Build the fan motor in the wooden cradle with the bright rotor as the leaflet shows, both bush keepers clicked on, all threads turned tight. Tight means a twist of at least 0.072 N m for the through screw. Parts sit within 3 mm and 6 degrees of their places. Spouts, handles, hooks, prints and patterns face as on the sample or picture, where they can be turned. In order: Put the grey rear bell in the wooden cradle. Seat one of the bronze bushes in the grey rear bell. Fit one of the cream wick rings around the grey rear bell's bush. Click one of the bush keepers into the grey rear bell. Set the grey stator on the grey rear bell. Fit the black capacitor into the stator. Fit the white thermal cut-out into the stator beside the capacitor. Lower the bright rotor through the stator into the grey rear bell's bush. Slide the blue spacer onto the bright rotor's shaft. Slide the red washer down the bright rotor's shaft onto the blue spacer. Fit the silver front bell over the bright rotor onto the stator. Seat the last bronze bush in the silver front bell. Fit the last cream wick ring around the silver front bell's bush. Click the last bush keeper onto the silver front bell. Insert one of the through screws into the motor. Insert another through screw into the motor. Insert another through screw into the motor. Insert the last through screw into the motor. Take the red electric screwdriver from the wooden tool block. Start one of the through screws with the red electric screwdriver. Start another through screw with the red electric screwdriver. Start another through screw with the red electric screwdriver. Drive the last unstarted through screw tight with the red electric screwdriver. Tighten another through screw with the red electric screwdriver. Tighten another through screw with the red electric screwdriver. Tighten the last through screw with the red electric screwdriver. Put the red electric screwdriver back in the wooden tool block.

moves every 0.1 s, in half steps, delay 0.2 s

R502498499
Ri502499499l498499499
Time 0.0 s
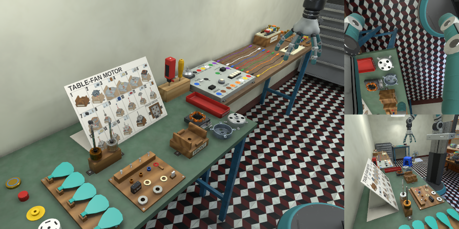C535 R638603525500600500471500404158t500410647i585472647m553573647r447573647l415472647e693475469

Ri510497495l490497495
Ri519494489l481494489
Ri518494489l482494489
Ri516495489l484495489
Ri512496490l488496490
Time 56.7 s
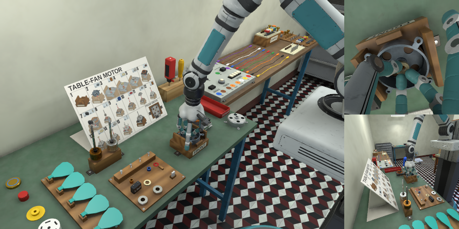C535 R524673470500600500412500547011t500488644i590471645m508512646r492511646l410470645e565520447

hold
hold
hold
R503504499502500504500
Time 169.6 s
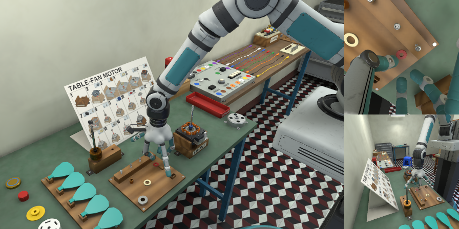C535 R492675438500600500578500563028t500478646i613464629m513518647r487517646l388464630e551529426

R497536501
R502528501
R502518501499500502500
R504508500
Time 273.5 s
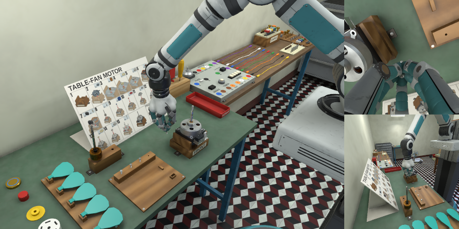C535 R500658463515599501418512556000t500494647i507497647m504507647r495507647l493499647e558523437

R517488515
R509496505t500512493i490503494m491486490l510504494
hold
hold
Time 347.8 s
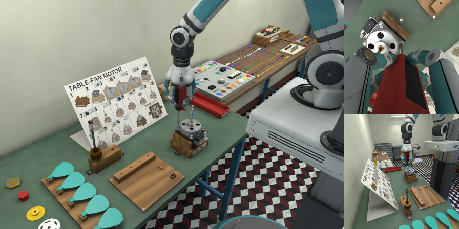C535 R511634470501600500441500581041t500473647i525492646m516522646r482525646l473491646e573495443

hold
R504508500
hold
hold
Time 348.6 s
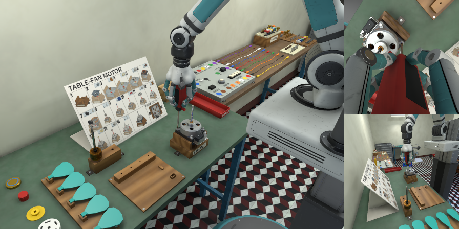C535 R511634470501600500441500581041t500473647i525492646m516522646r482525646l473491646e573496443

hold
R504508500i459509465m487466478r519470478l539503475
hold
hold
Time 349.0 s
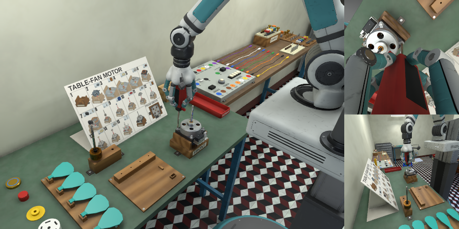C535 R511634470501600500441500581041t500473647i525492646m516522646r482525646l473491646e573496443

hold
hold
hold
hold
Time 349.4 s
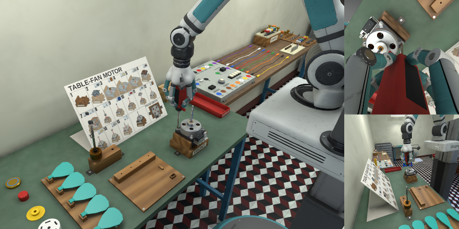C535 R511634470501600500441500581041t500473647i525491646m516522646r482525646l473491646e573496443

hold
R504508500
hold
hold
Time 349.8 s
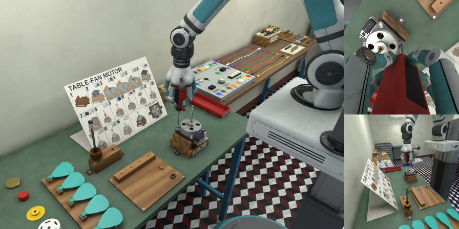C535 R511634470501600500441500581041t500473647i525491646m516522646r482525646l473491646e573496443

hold
hold
hold
R503508499
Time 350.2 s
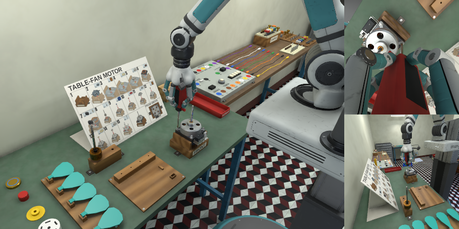C535 R511634470501600500441500581041t500473647i525491646m516522646r482525646l473491646e573496443

hold
hold
hold
hold
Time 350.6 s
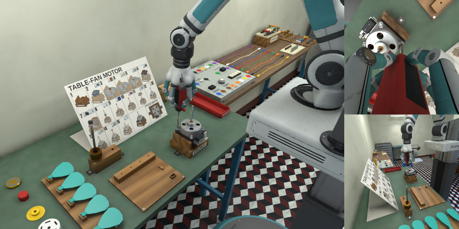C535 R511635470501600500441500581041t500473647i525491646m516522646r482525646l473491646e573496443

hold
hold
R504506500t500532480i462513471m476468471r524467473l539513471
hold
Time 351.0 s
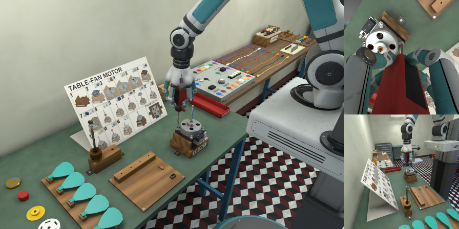C535 R511635470501600500441500581041t500473647i525491646m516522646r482525646l473491646e572496443

hold
R503508502m477467471l539510472
hold
hold
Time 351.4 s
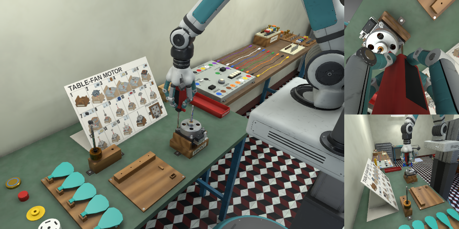C535 R511635470501600500441500580041t500473646i525492646m515522646r482526646l473493646e572496443

hold
R502506501r521465473l539508472
hold
Ri462514470l539506472
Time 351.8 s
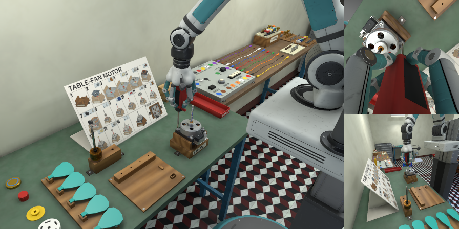C535 R511635470501600500440500580041t500473646i525491646m517521646r484527646l473494646e572496443

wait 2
R504504500499496502500i462515470r519464473l540505472
R504500500499488502500
R504500500499482502500
R503498499500482500500
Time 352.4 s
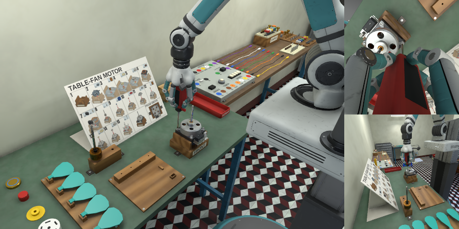C535 R511635470501600500438501578041t500473646i525491646m516522646r483526646l473493646e572496443

R503498499500490500500
hold
hold
R503490502
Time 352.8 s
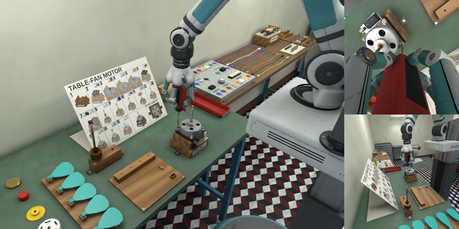C535 R511635470501600500429501571041t500473646i525492646m515522646r482526646l473492646e573496443

R503478502
R503464499
R507454497
R524456479
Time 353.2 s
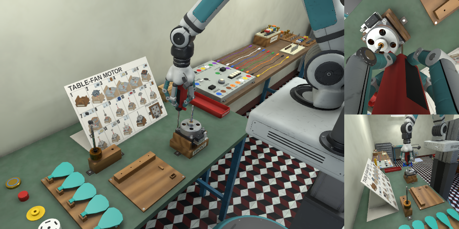C535 R511633470501600500429501571041t500473646i525492646m515522646r482525646l473492646e574495443

R544464461
R557486448m478466471
R558506446
R542522460
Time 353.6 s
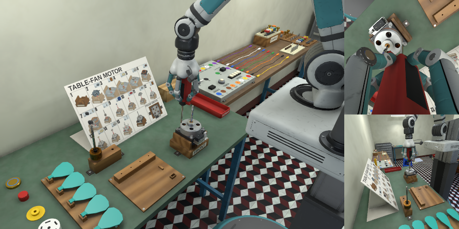C535 R515625466501600500429500571041t500473646i525492646m515522646r482525646l473492646e583491438

R524524479
R511516493
hold
hold
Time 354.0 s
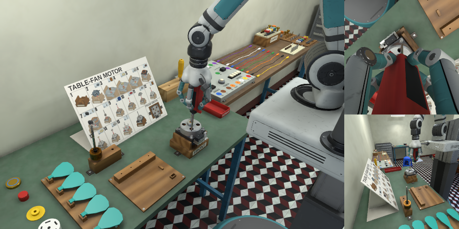C535 R524629457501600500429500571041t500473647i525492646m515522646r482525646l473492646e587489435

hold
R503508499
R503518499
R503516499i461513470m479466472
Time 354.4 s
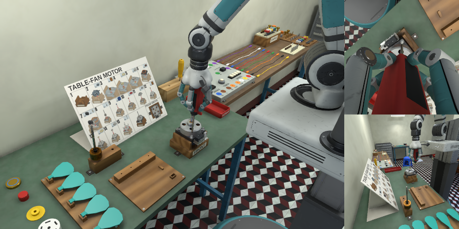C535 R524630457501600500429501571041t500473646i525492646m515522646r482525646l473492646e586489435

R502508501
hold
hold
hold
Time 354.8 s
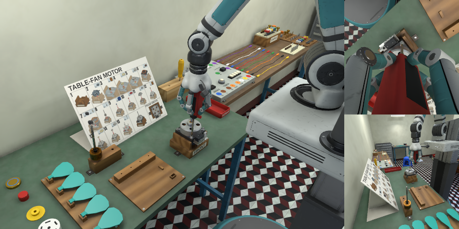C535 R524633457501600500429501571041t500473647i525492646m515522646r482525646l473492646e583490436

R503498499
R503502499r521466474l540507473
R503504499
hold
R504504500
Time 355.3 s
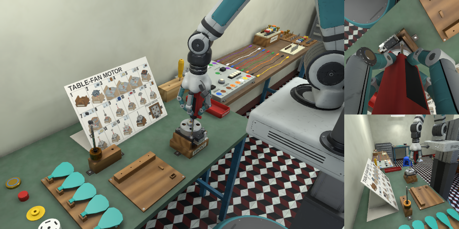C535 R524634457501600500429501571041t500473647i525492646m515522646r482525646l473492646e583490436

hold
R504506500
hold
hold
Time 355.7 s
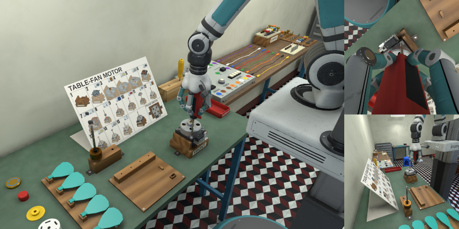C535 R524634457501600500429500571041t500473646i525492646m515522646r482525646l473492646e583490436

hold
hold
hold
Ri461513469m480466472
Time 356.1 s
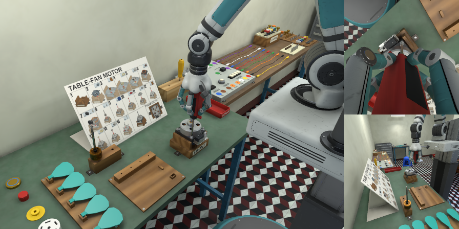C535 R524634457501600500429500571041t500473647i525492646m515522646r482525646l473492646e583490436

hold
R504506500
hold
R503506499
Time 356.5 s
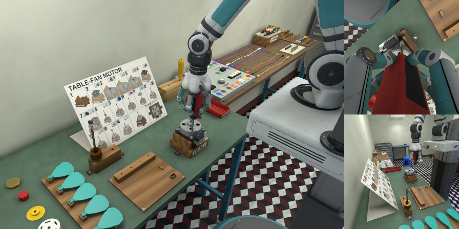C535 R524634457501600500429500571041t500473647i525492646m515522646r482525646l473492646e582491436

hold
hold
hold
R504506500
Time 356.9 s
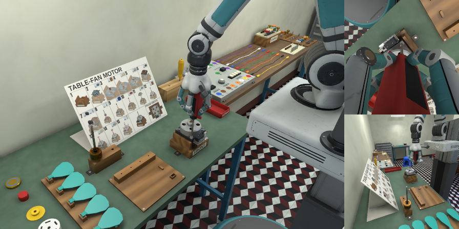C535 R524634457501600500429500571041t500473647i525492646m515522646r482525646l473492646e582491436

hold
hold
hold
hold
